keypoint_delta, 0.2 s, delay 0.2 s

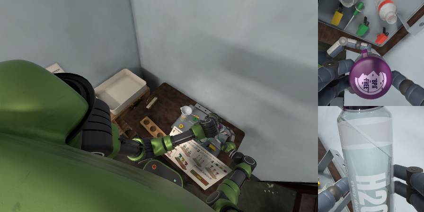R 454 810 286, -3 -2 100, 72 -70 1, 49, tips 0 -32 144, 12 33 146, -12 33 146. L 380 732 290, 54 84 6, 18 -18 97, 43, tips 0 31 145, 12 -29 146, -12 -29 146. Base. Camera 1043, 0 86 52, 100 0 0

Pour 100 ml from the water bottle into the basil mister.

R501499500510491499489511499t500527491i500478494m500477494 L499499503493507482507494507t500473492i500522493m500523493
